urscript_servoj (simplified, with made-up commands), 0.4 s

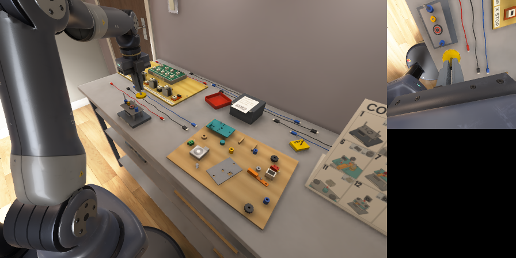R joints -30 32 69 0 79 -51, 484 247 178, -1 -1 -100, 99 -14 -1, 7. Torso joints 438. Base. Camera 99 -297 522, 60 44 -67, 59 -81 0
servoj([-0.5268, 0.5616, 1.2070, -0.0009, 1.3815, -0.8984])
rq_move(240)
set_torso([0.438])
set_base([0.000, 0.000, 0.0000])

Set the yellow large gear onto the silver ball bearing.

servoj([-0.6493, 0.6483, 1.1406, 0.0052, 1.3596, -0.7778])
rq_move(254)
set_base([0.000, 0.000, 0.0001])
